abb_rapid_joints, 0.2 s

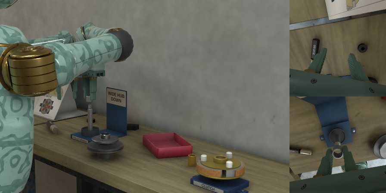R joints 107 -5 -92 68 -118 110 -142, 493 83 155, 0 0 -100, 0 -100 0, 23. L joints 89 47 -74 83 124 -122 -36, 559 310 113, 0 0 -100, 92 -38 0, 50. Torso joints 297. Base. Camera -503 -1181 472, 69 69 -19, 71 -71 1
T_ROB_R: MoveAbsJ [106.6,-5.1,-91.6,68.2,-117.9,110.3,-142.4], vmax, fine, tool0;
T_ROB_R: g_MoveTo 23.3;
T_ROB_L: MoveAbsJ [89.0,46.8,-73.5,83.3,123.8,-121.5,-35.9], vmax, fine, tool0;
T_ROB_L: g_MoveTo 50.0;
Set_torso [297.1];
Set_base [0.0,0.0,0.0];

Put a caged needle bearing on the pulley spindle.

T_ROB_R: MoveAbsJ [106.4,-5.1,-91.7,68.1,-118.0,110.2,-142.5], vmax, fine, tool0;
T_ROB_R: g_MoveTo 15.5;
Set_base [-0.1,-0.2,0.0];
